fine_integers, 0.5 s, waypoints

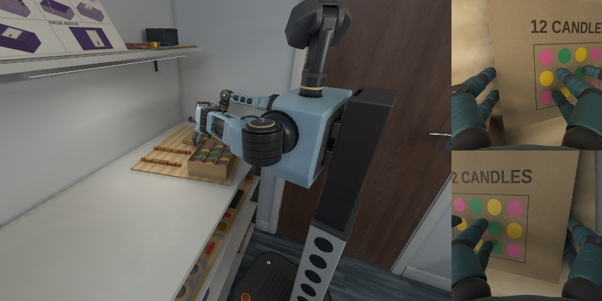R 657 -263 41, 19 28 -94, 28 -94 -22, 103, tips 19 -59 131, 19 61 130, -19 61 130, -19 -59 131. L 624 -115 42, 30 -23 -93, 14 -95 28, 78, tips 19 46 131, 19 -48 131, -19 -48 131, -19 46 131. Base. Camera -137 643 555, 54 -69 -48, -78 -62 1
65705,-26259,4145,-28395,-3650,-3382,10334,1851,-5884,13101,1857,6069,13039,-1857,6055,13041,-1857,-5921,13119,62408,-11465,4228,28377,2599,4133,7783,1857,4639,13125,1857,-4764,13077,-1857,-4774,13092,-1857,4625,13149,0,0,0

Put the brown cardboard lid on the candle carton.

65610,-26074,11495,-28389,-3785,-3396,9940,1853,-5827,13161,1857,5614,13150,-1857,5711,13165,-1857,-5833,13122,62353,-11379,11498,28417,2703,4093,7375,1857,4622,13126,1857,-4504,13135,-1857,-4332,13134,-1857,4657,13147,-2,-4,-6
